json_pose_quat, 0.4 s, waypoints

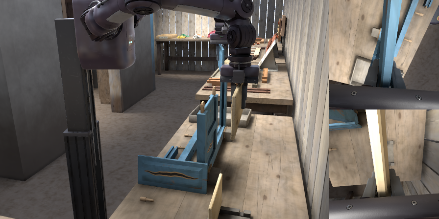R 530 -339 405, 0 0 -100, 97 -22 0, 18. L 526 335 449, 0 0 -100, -100 1 0, 18. Base. Camera 396 -1301 692, -9 95 -30, 100 9 -3
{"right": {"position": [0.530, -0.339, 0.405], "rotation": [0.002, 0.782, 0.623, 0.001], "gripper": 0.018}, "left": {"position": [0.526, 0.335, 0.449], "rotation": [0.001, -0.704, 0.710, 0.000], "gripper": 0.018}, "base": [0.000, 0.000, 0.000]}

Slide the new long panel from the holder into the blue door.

{"right": {"position": [0.530, -0.238, 0.449], "rotation": [0.000, 0.772, 0.636, -0.001], "gripper": 0.000}, "left": {"position": [0.527, 0.336, 0.450], "rotation": [0.001, -0.704, 0.710, -0.001], "gripper": 0.000}}
